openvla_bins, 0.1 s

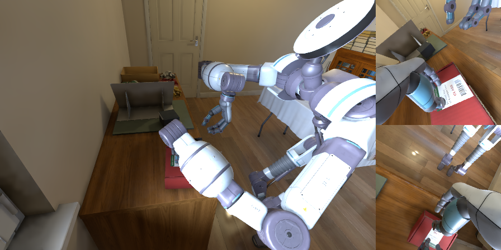R 103 6 914, -75 60 28, 65 61 45, 24, tips 22 35 153, 30 80 154, 6 80 155. L -54 149 876, -5 83 56, 11 56 -82, 36, tips 21 -29 154, 30 -86 155, 6 -86 155. Base. Camera 726, 4 -83 -56

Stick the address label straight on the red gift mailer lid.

128 128 128 128 128 128 53 128 128 128 128 128 128 128 128 128 131 131 130 128 128 128 78 128 128 128 128 128 128 128 128 128 128 128 128
